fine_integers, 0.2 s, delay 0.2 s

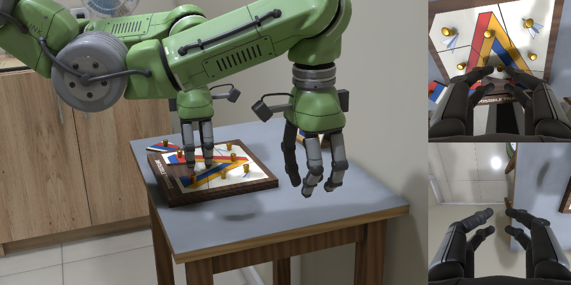R 492 -303 105, 0 0 -100, -2 100 0, 20, tips 19 -18 147, 18 18 146, -18 17 146, -18 -17 146. L 387 -6 43, 0 -1 -100, -14 -99 1, 19, tips 18 17 146, 18 -18 147, -18 -17 146, -18 17 146. Base. Camera 171 -955 462, 24 90 -37, 96 -28 -6
49217,-30263,10539,-314,31410,64,1997,1886,-1791,14660,1842,1806,14613,-1842,1727,14625,-1842,-1734,14614,38714,-587,4315,31237,-2238,-34,1944,1794,1744,14636,1842,-1800,14677,-1842,-1681,14617,-1842,1660,14621,0,0,0

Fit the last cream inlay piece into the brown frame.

49192,-30254,10559,-314,31408,56,1988,1887,-1749,14652,1842,1817,14608,-1842,1672,14567,-1842,-1743,14609,36174,7627,6325,31323,1935,12,2000,1793,1754,14635,1842,-1855,14674,-1842,-1755,14601,-1842,1801,14646,6,-4,-1
